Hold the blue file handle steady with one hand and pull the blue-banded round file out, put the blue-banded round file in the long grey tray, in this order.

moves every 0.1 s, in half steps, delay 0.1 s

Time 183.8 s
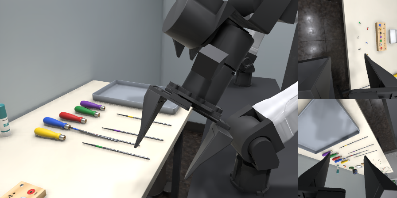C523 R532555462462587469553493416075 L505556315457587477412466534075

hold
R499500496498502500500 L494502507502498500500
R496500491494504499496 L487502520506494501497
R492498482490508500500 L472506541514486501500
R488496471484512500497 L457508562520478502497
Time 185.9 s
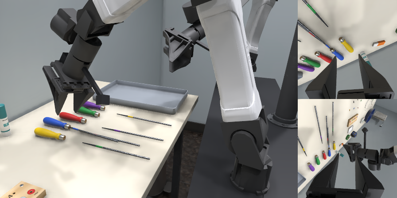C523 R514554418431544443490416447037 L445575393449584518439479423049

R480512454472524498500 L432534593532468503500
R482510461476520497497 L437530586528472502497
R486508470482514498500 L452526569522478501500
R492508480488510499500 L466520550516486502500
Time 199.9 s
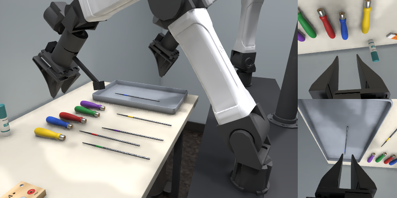C523 R513572465456587524467509406018 L434571414443579522462498408040

hold
hold
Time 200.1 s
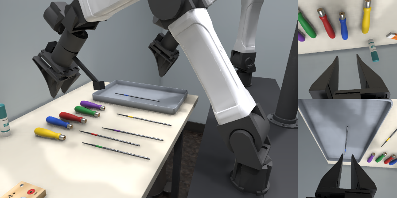C523 R513572465456587524467509406018 L434571414443579522462498408040

hold
hold
hold
hold
hold
hold
hold
hold
hold
hold
hold
hold
R498494500
done
